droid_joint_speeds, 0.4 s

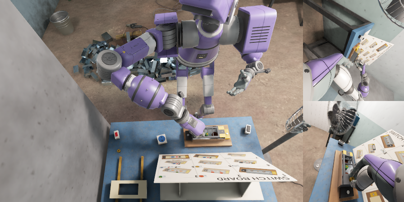R joints 139 50 -122 120 88 -32 8, 456 -80 926, 0 0 -100, 48 88 0, 6, tips 10 36 123, 24 55 125, 7 58 125, -10 42 56. L joints -37 15 17 131 -38 57 -143, 214 158 952, 34 -63 70, -69 34 64, 96, tips 15 12 123, 21 -106 124, 4 -106 125, -13 -107 122. Torso joints 398. Base. Camera 758 -184 1732, -51 -10 -86, -1 99 -12

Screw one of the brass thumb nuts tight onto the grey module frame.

[0.01, 0.01, 0.00, 0.03, -0.04, -0.01, 0.07, 0.97, -0.036, -0.071, 0.032, 0.010, 0.031, 0.013, 0.003, 0.035, 0.018, 0.000, 0.003, -0.001, 0.00, 0.00, 0.00, 0.00, 0.00, 0.00, 0.00, 0.00, 0.000, 0.000, 0.000, 0.000, 0.000, 0.000, 0.000, 0.000, 0.000, 0.000, 0.000, 0.000, 0.000, 0.000, 0.000, 0.000]
